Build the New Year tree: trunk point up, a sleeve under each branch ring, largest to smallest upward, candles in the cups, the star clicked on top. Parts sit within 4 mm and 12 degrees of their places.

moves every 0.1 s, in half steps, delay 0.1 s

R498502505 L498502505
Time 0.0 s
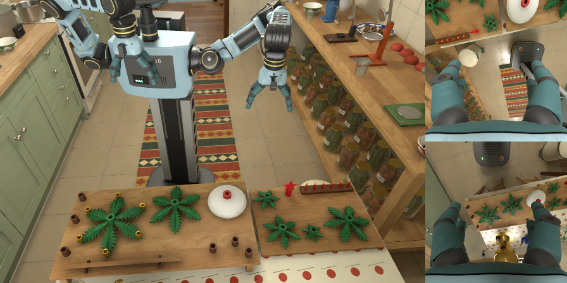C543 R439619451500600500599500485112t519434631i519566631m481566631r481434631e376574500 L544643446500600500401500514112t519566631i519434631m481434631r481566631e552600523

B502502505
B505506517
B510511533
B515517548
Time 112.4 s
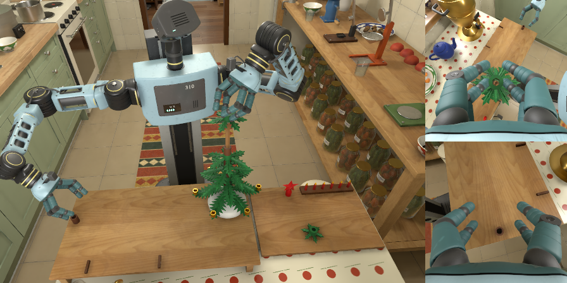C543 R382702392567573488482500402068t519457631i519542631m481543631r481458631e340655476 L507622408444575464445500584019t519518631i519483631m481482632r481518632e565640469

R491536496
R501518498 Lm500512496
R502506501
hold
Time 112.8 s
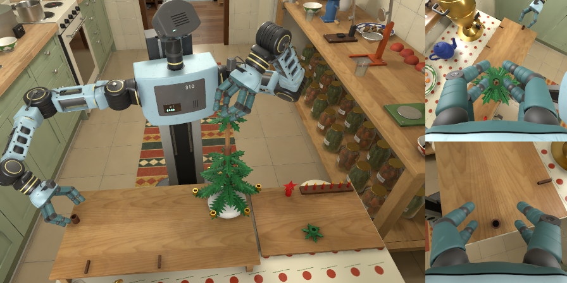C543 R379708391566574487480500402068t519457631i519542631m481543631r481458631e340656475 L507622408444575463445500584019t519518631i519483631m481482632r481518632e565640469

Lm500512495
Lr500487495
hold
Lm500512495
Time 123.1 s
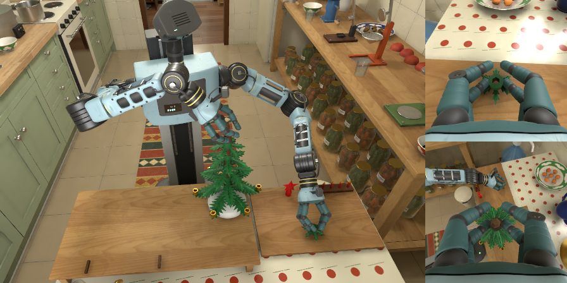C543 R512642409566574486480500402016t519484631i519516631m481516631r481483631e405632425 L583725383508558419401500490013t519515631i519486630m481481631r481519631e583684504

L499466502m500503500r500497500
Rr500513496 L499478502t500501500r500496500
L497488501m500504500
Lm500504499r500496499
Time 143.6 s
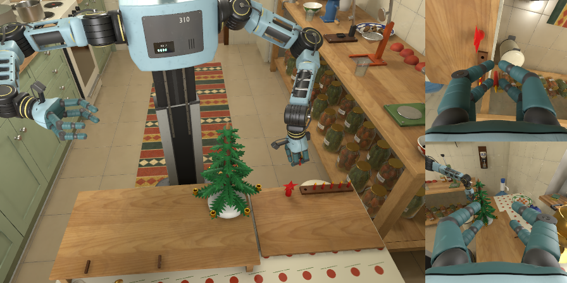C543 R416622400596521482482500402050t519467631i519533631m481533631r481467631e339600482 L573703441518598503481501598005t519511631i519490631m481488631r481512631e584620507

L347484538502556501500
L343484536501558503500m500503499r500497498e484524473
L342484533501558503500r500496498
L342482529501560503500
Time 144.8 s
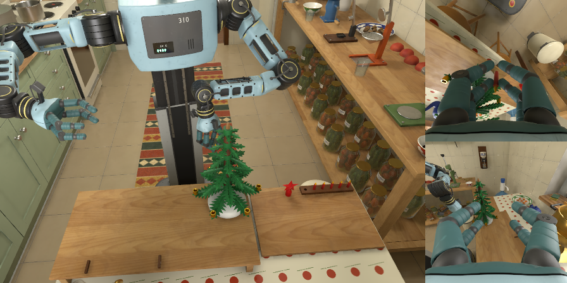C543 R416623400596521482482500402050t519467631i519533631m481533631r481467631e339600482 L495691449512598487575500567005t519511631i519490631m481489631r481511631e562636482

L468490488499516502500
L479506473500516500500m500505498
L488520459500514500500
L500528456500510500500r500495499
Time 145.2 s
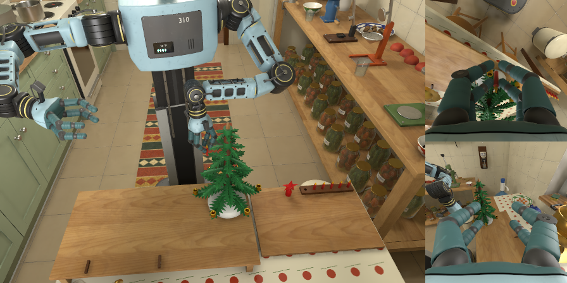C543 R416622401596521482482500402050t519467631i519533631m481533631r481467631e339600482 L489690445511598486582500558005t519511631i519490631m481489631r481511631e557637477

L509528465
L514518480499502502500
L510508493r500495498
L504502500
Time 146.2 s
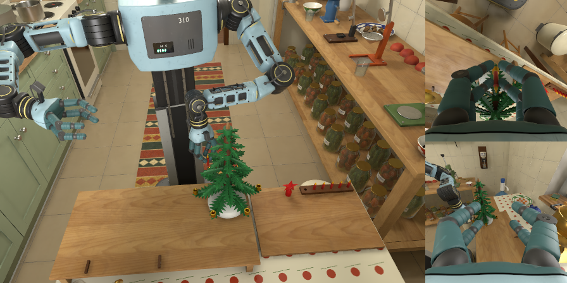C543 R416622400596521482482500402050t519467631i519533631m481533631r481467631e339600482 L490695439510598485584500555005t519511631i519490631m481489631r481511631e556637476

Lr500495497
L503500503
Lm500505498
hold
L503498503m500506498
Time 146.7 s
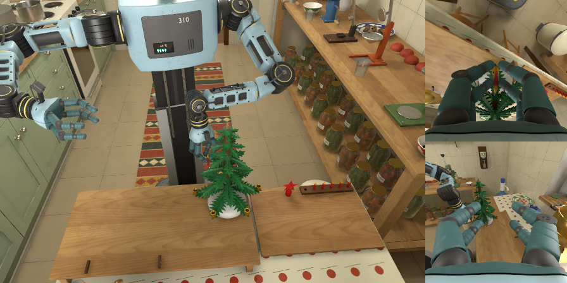C543 R416622400596521482482500402050t519467631i519533631m481533631r481467631e339600482 L490695439510598485583500555005t519511631i519490631m481489631r481511631e556637476

hold
hold
hold
L506502492500500504500r500494499
L510506483500500509500
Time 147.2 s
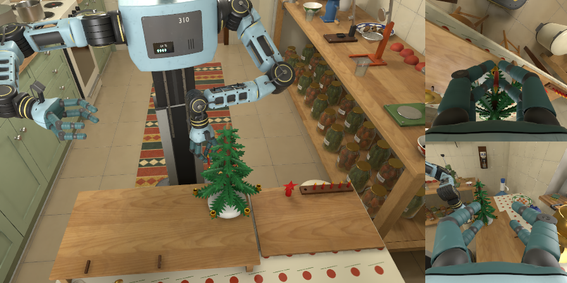C543 R416622400596521482482500402050t519467631i519533631m481533631r481467631e339600482 L490695439509598485584500555005t519511631i519490631m481489631r481511631e556637476

L512510483499500508500
L508514493
L502518501
L500522504
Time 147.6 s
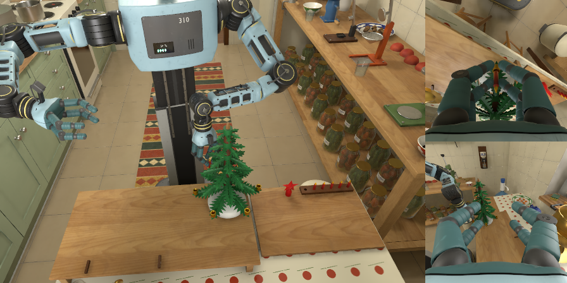C543 R416622400596521482482500402050t519467631i519533631m481533631r481467631e339600482 L492697436506599485583504555005t519511631i519490631m481489631r481511632e558636477

L499522506
L500520504
L500514504r500494497
L501506503
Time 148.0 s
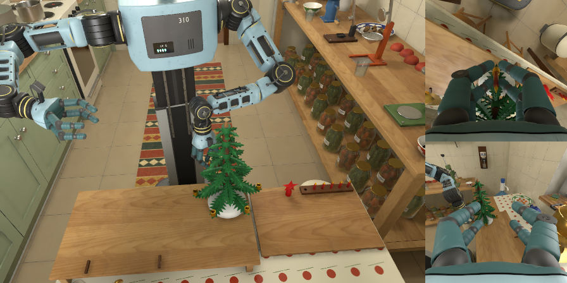C543 R416622400596521482482500402050t519467631i519533631m481533631r481467631e339600482 L491701437506599485583504555005t519511631i519490631m481489631r481511631e557638478

hold
hold
Lt500495500i500505500m500503499r500497499
Lm500501500r500499500
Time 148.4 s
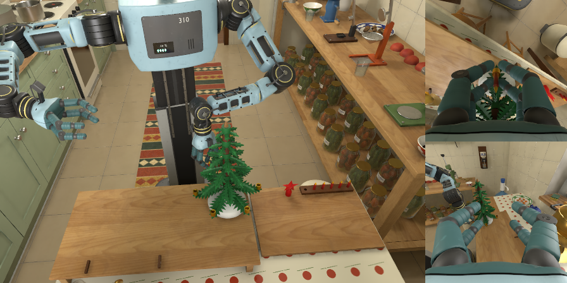C543 R416622400596521482482500402050t519467631i519533631m481533631r481467631e339600482 L491701437506599485583504555004t519510631i519490631m481489631r481511631e557638478

L501502503t500495500r500499500
Lt500498499i500504498m500505498r500495498
L501502503t500489493i500517490m500520490r500480490
L501504503t500479486i500531477m500534477r500466478
L501508503t500484490i500524484m500528484r500473484
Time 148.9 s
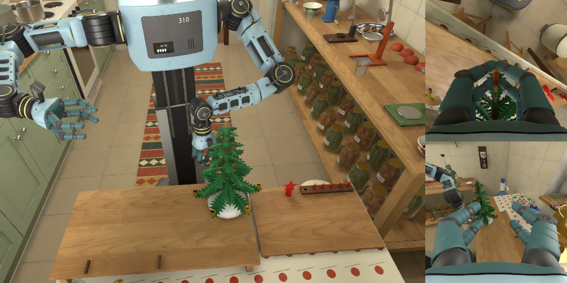C543 R416622400596521482482500402050t519467631i519533631m481533631r481467631e339600482 L491701437506599485583504555000t519506631i519494630m481489631r481511631e557638478

L501510503t500492496i500515492m500518491r500482491
L504512502t500499499i500504497m500509496r500492496
L504510502t500502501i500499500m500504499r500496499
Lt500501500
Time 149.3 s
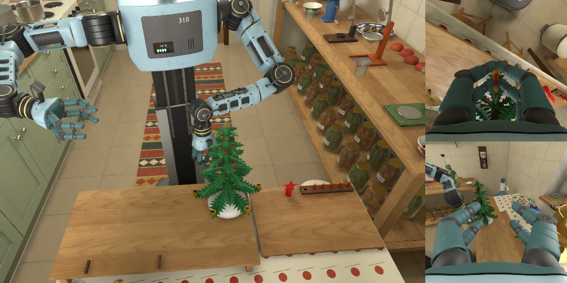C543 R416622401596521482482500402050t519467631i519533631m481533631r481467631e339600482 L491702437506599485583504555000t519506630i519495630m481490631r481510631e557638478

L504496502
L504490500i500501499
L503490499t500489494i500517490m500521489r500479489
L503494499t500479487i500531477m500536476r500464476
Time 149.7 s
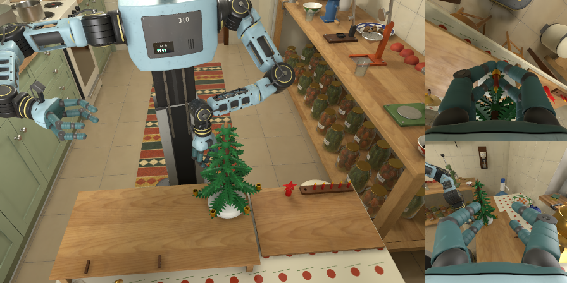C543 R416622400596521482482500402050t519467631i519533631m481533631r481467631e339600482 L491702437506599485583504555000t519508630i519493630m481489631r481511631e557638478

Lt500476484i500534472m500540470r500461470
Lt500483490i500526482m500532479r500468479
Lt500490494i500517489m500524486r500476486
Lt500494496i500512492m500520490r500480490
Lt500500498i500505496m500513493r500487493
L501498503t500510501i500490501m500500498r500500498
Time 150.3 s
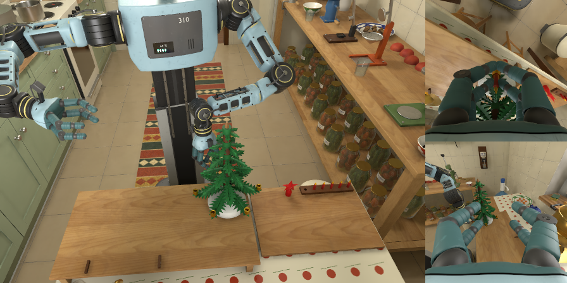C543 R416622400596521482482500402050t519467631i519533631m481533631r481467631e339600482 L492701437506599485583504555000t519506628i519496628m481490631r481510631e557638478

Lt500518503i500480503m500491500r500509500
Li500480504m500490501r500510501
Lt500510502i500487503m500489501r500510501
Lt500502501i500495501m500495501r500505501
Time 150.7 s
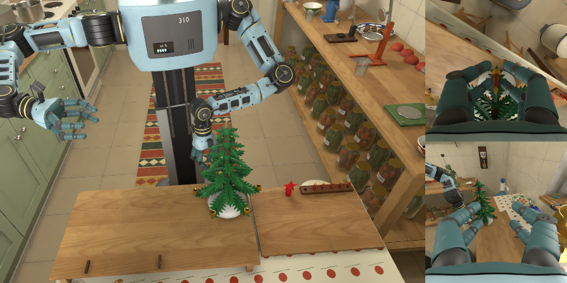C543 R416622400596521482482500402050t519467631i519533631m481533631r481467631e339600482 L492701437506599485583504555024t519521631i519481630m481484631r481516630e557638478

Lt500499500i500499500
Lt500498500i500501500m500501500r500499500
Li500502500r500499500
Lt500498500
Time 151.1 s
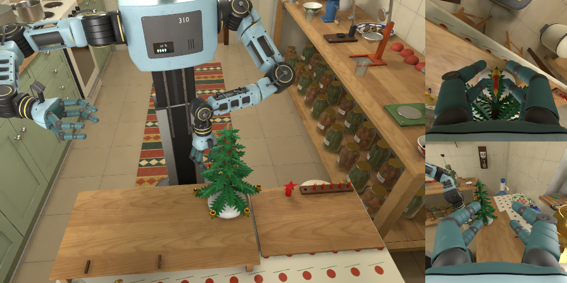C543 R416622400596521482482500402050t519467631i519533631m481533631r481467631e339600482 L492701437506599485583504555030t519523631i519477631m481479631r481521631e557638478

hold
L500498504t500506500i500494500m500493500r500507500
L493486515t500515500i500485500m500484500r500516500
L488472527
L495452544502498501500i500490500
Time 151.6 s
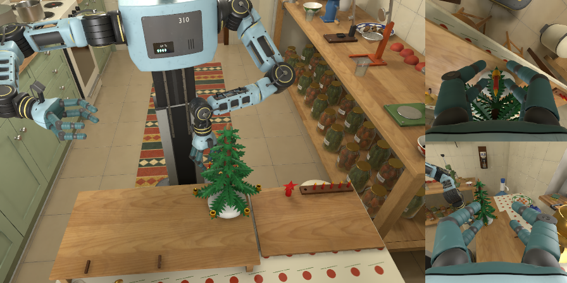C543 R416622400596521482482500402050t519467631i519533631m481533631r481467631e339600482 L491701437506599485583504555037t519527631i519474631m481475631r481525631e557638478

L515438553502496501500t500503500
L566440543504492500500e563466531
L616448524504490500500e591446555
L651458512505488498500e604434576
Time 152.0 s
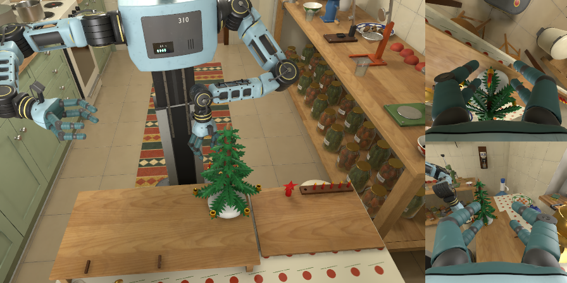C543 R416622400596520482482500402050t519467631i519533631m481533631r481467631e339600482 L494691445505599486582504557056t519536631i519464631m481464631r481535631e562636481

L664460507505486498500e600426589
L665462505505486498500e587422594
L665462505507484499500e573418599
L661466508507482499500
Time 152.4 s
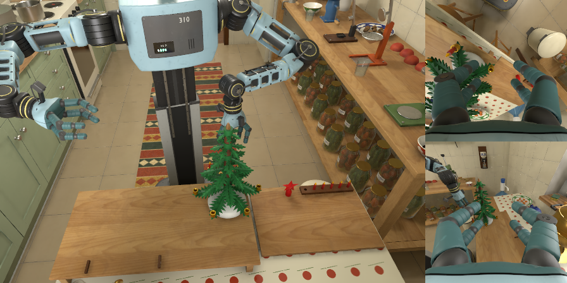C543 R416622400596521482482500402050t519467631i519533631m481533631r481467631e339600482 L521684446506599489578502563056t519536631i519464631m481464631r481536631e580623496

L655470507505482498500
L633480508505482498500
L609488508503482497500
L575496508503484499500
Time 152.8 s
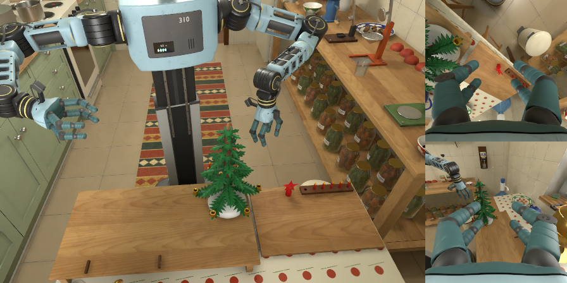C543 R416622401596520482482500402050t519467631i519533631m481533631r481467631e339600482 L548679447507600493570499571056t519536631i519464631m481464631r481536631e588610512

L552500506503486499500
L547496504503482499500
L553486504503478497500
L556466502502474496500
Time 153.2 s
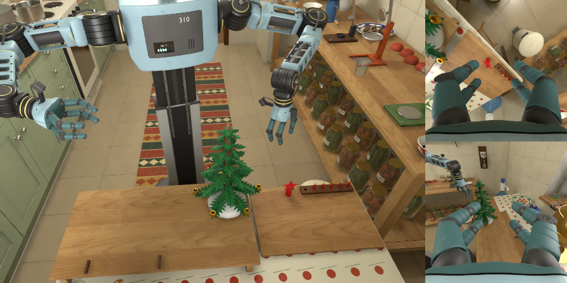C543 R416622400596521482482500402050t519467631i519533631m481533631r481467631e339600482 L560678448508600496563498578056t519536631i519464631m481464631r481536631e589606517

L550450501499474497500
L538450500499480497500
L528460497499486497500
L528480491499484497500
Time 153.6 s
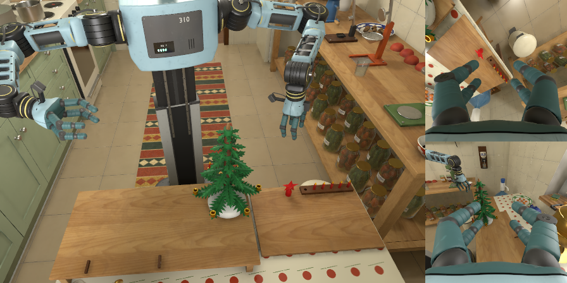C543 R416622401596521482482500402050t519467631i519533631m481533631r481467631e339600482 L569671448510599498550497586056t519536631i519464631m481464631r481536631e590603520

L537500482497478497500
L544546472497474497500
L547592464495474496500
L546630462495478496500
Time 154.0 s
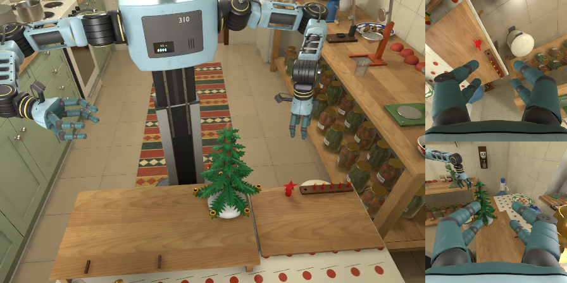C543 R416622401596521482482500402050t519467631i519533631m481533631r481467631e339600482 L576671445512599498539497592056t519536631i519464631m481464631r481536631e590604519

L543648463494482495500
L538654465494484495500e477562444
L537654466494486493500e470564440
L536640470494488493500
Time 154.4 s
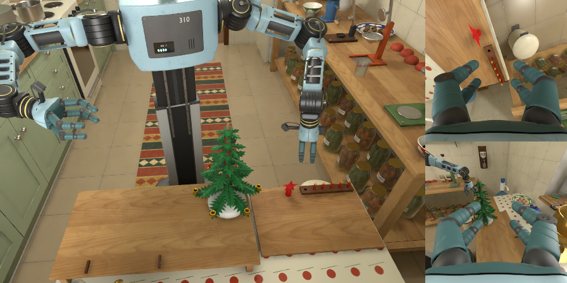C543 R416622400596521482482500402050t519467631i519533631m481533631r481467631e339600482 L584696438514599498527498596056t519536631i519464631m481464631r481536631e587614510

L533622476495490496500
L528590486
L521560492496498498500
L512532499
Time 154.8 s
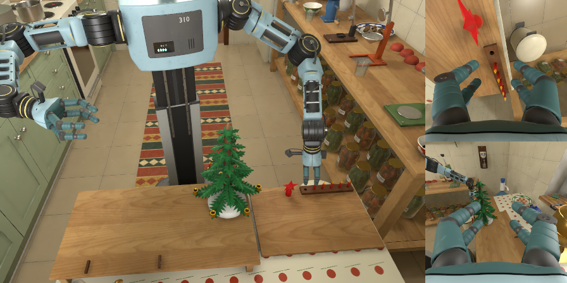C543 R416622400596521482482500402050t519467631i519533631m481533631r481467631e339600482 L590718433516599498520499598056t519536631i519464631m481464631r481536631e581624500

L504514500
hold
hold
hold
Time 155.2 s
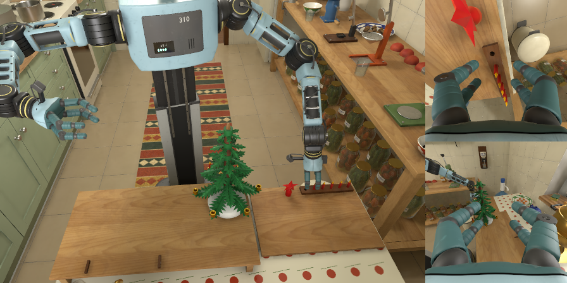C543 R416622401596521482482500402050t519467631i519533631m481533631r481467631e339600482 L591722432517599497520500598056t519536631i519464631m481464631r481536631e579627499

hold
hold
L501522503t500488500i500512500m500512500r500488500
L501544503
L499550502t500488500i500512500m500512500r500488500
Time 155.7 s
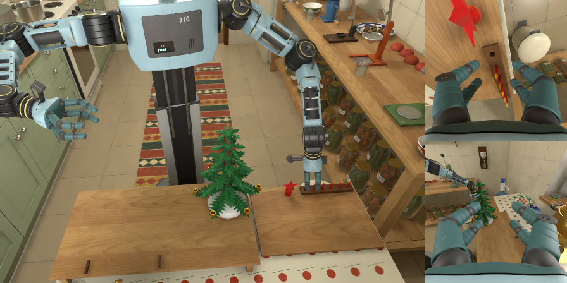C543 R416622401596521482482500402050t519467631i519533631m481533631r481467631e339600482 L592724432517599497520500598047t519531631i519468631m481468632r481532631e579627499

L499540502t500487500i500513500m500513500r500487500
L499522502t500487500i500513500m500513500r500487500
Lt500489500i500513500m500512500r500488500
Lt500496498i500507498m500507498r500493498
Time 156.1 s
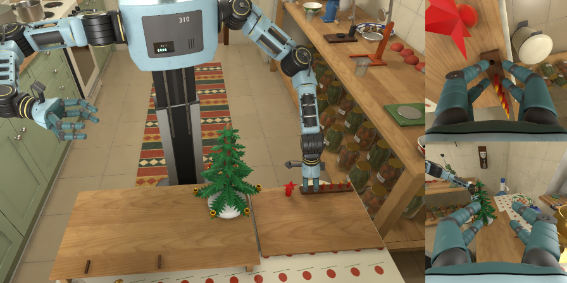C543 R416622400596521482482500402050t519467631i519533631m481533631r481467631e339600482 L592731432517599497520500598013t519514631i519485632m481485632r481515632e575631496

Lt500497500i500505500m500505500r500496500
L501500503t500496499i500505498m500505498r500495498
L501496503t500493498i500509497m500509497r500491497
L499480502t500492496i500512494m500513494r500487494
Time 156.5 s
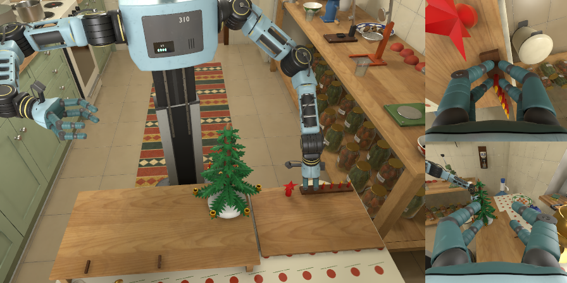C543 R416622401596521482482500402050t519467631i519533631m481533631r481467631e339600482 L592731432517599497520500598004t519510631i519490630m481489631r481512631e575631496

L499458506t500502501i500498501m500501500r500499500
L495430526r500500501
L486410551m500500501
L451408564
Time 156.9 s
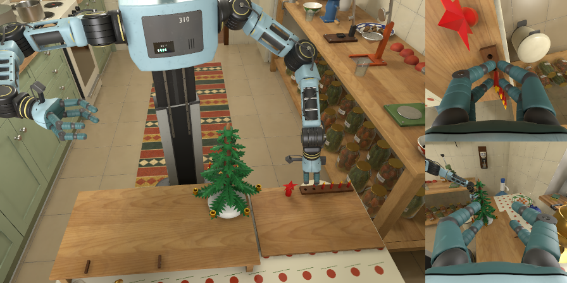C543 R416622400596521482482500402050t519467631i519533631m481533631r481467631e339600482 L591723435517598496520500598003t519510631i519491630m481488631r481512631e579628499

L409420564503498503500r500498500
L370440553504498506500e519468531
L350456539503498508500m500502499
L339464530503496508500r500497499
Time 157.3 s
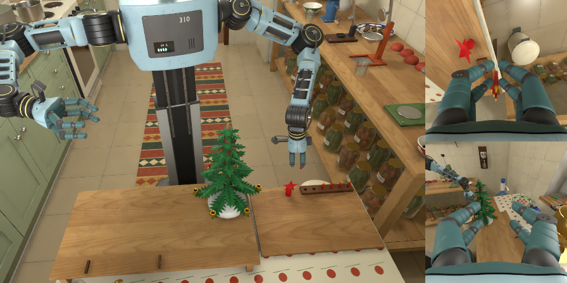C543 R416622401596521482482500402050t519467631i519533631m481533631r481467631e339600482 L575709445516599497520500598005t519510631i519490631m481488632r481512632e586619511

L336468526503496508500
L336468526503498508500m500503499
L336468526503498508500r500497498
L337470525504498506500
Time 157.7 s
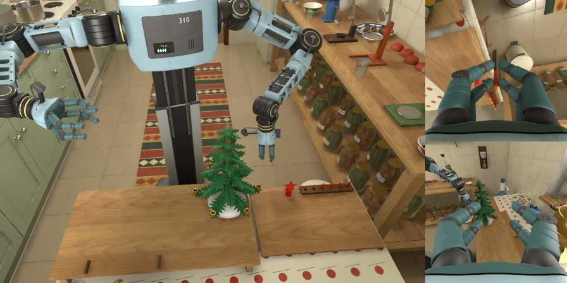C543 R416622400596521482482500402050t519467631i519533631m481533631r481467631e339600482 L546703449512599498518500598005t519510631i519490631m481488632r481512632e584621508

L340472519504498506500
L356476516e445550433
L378478512502500505500
L410484510503500503500m500504498r500497499
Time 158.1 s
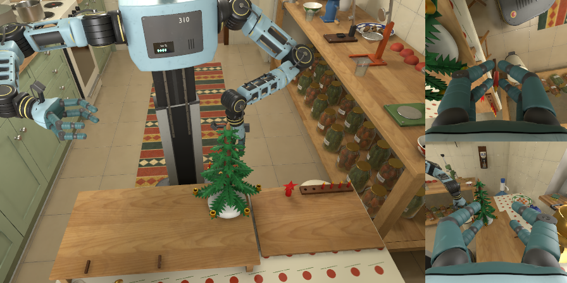C543 R416622400596521482482500402050t519467631i519533631m481533631r481467631e339600482 L518698452509600500517499599005t519510631i519490631m481488632r481511631e576631497

L438490507
L453492503501500503500
L452492500
L426488493501500503500r500496499
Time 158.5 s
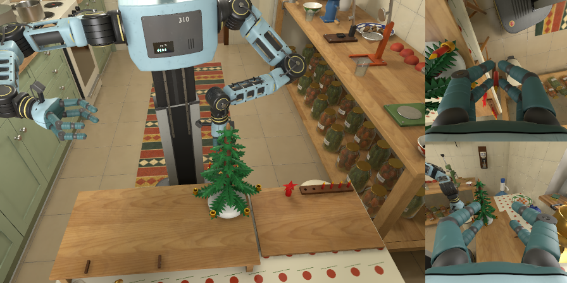C543 R416622401596521482482500402050t519467631i519533631m481533631r481467631e339600482 L505696453508600501517498599005t519510631i519490631m481489631r481511631e567637489

L400484483
L383482467m500504499
L384480456500500500500e393512425
L406482455
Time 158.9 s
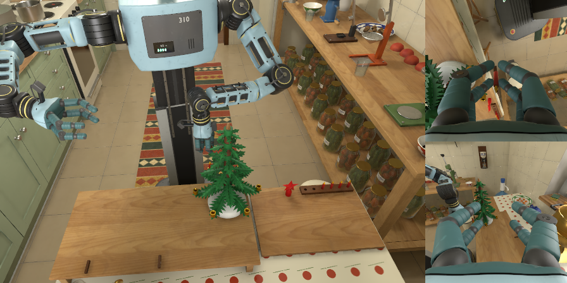C543 R416622400596521482482500402050t519467631i519533631m481533631r481467631e339600482 L486694447508600502517497599005t519510631i519490631m481489631r481511631e551641478

L433486463500502500500
L457492469
L469492472498502499500
L462490458r500495498
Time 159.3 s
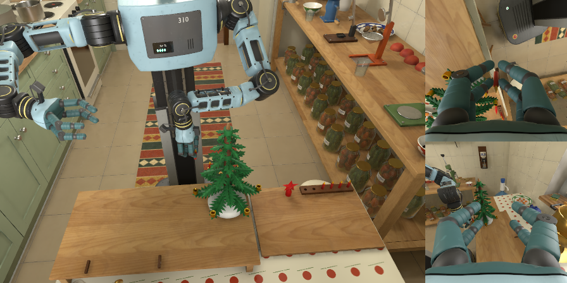C543 R416622400596521482482500402050t519467631i519533631m481533631r481467631e339600482 L476692441508600503517496598005t519510631i519490631m481489631r481511631e542641472

L449488437497502497500
L446484412496502494500m500505498
L452482397494502493500
L471484405493502492500
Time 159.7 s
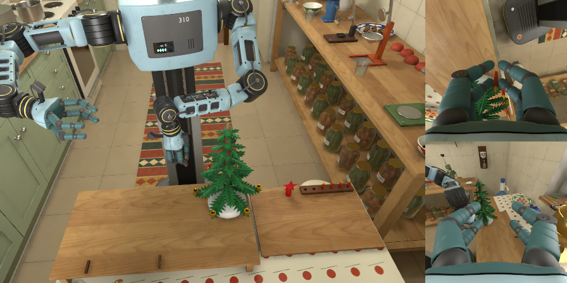C543 R416622400596521482482500402050t519467631i519533631m481533631r481467631e339600482 L467690429511599502518496598005t519510631i519490631m481489631r481511631e531638465

L490488425494502495500
L504492449494502495500
L513498462495502498500
L528512467495502498500r500495498
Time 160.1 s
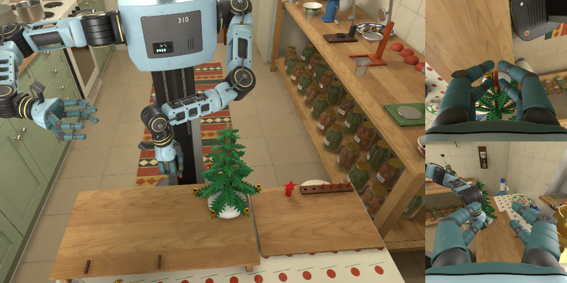C543 R416622400596521482482500402050t519467631i519533631m481533631r481467631e339600482 L465688415515599499519498598005t519510631i519490631m481489631r481511631e520632460

L545528468495502496500
L551534479
L544532491
L528520502
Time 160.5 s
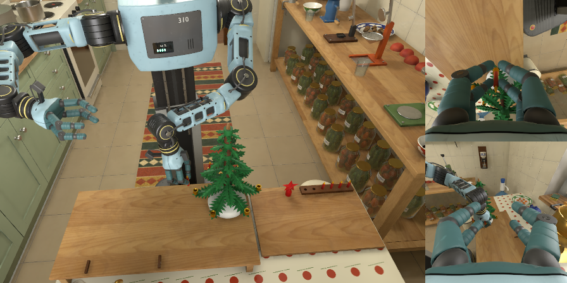C543 R416623400596521482482500402050t519467631i519533631m481533631r481467631e339600482 L473693410517598497520500598005t519510631i519490631m481489631r481511631e523632460

L514510504
hold
hold
Lm500506498
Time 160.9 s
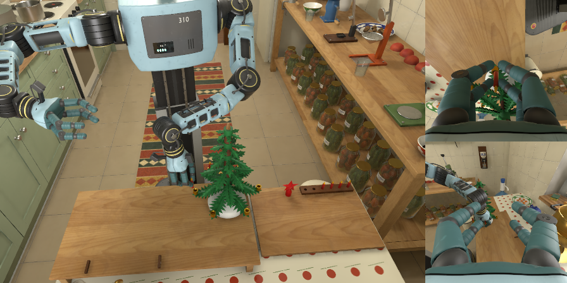C543 R416622401596521482482500402050t519467631i519533631m481533631r481467631e339600483 L475695410517598497520500598005t519510631i519490631m481489631r481511631e524632461

hold
L504498502r500494498
hold
hold
hold
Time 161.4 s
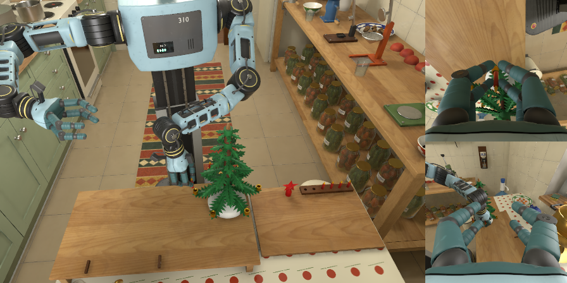C543 R416622400596521482482500402050t519467631i519533631m481533631r481467631e339600482 L475695410517598497520500598005t519510631i519490631m481489631r481511631e524632461

L512502499498500504500
L520504496499500506500
L519508498499500506500
L511510501
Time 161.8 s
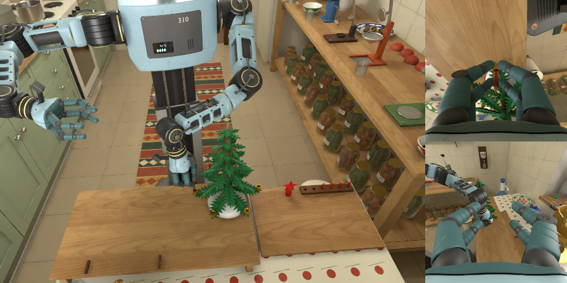C543 R416622400596521482482500402050t519467631i519533631m481533631r481467631e339600482 L477695409515599496520501598005t519510631i519490631m481489631r481511631e526633461

L504516502
L499522502
L497524501
L499520502
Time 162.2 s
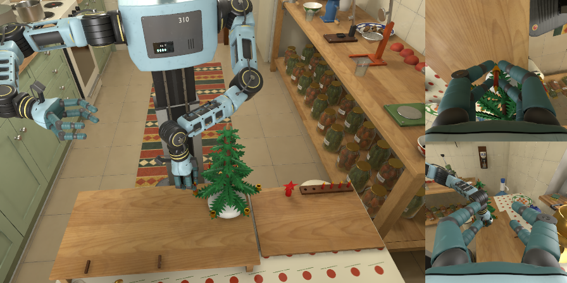C543 R416622400596521482482500402050t519467631i519533631m481533631r481467631e339600482 L477699409514599496520501598005t519510631i519490631m481489631r481511631e526634462

L500512500
hold
L501502503
hold
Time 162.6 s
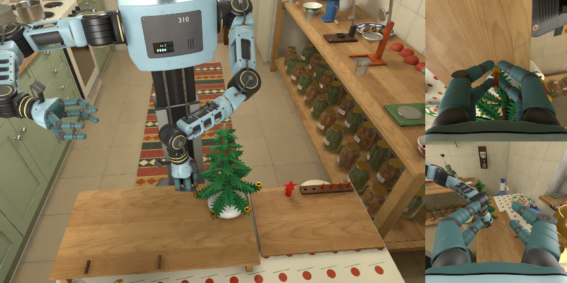C543 R416622400596521482482500402050t519467631i519533631m481533631r481467631e339600482 L477701409514599496520501598005t519510631i519490631m481489631r481511631e525634462

Lm500506498
hold
Lt500495500i500504500m500503499r500497499
Lm500501500r500499500
Lt500495500i500504500
